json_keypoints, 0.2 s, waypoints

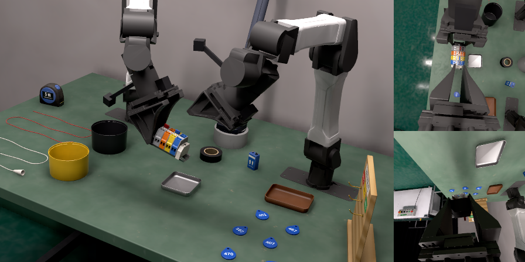R 398 -4 169, 3 55 -84, -99 -8 -8, 41. L 382 89 259, 10 -60 -80, -99 1 -13, 17. Camera 1333 637 740, -78 -44 -44, -52 85 8
{"right": {"points": [394.4, -70.0, 269.4, 428.1, -1.9, 171.6, 367.1, -6.6, 166.5]}, "left": {"points": [370.2, 160.9, 354.0, 363.4, 89.4, 256.1, 400.3, 88.9, 261.0]}}

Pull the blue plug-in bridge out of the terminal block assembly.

{"right": {"points": [381.4, -57.6, 294.7, 418.2, 5.9, 196.4, 367.2, 5.3, 190.3]}, "left": {"points": [370.3, 161.0, 354.0, 363.5, 89.6, 256.0, 400.4, 89.1, 260.9]}}
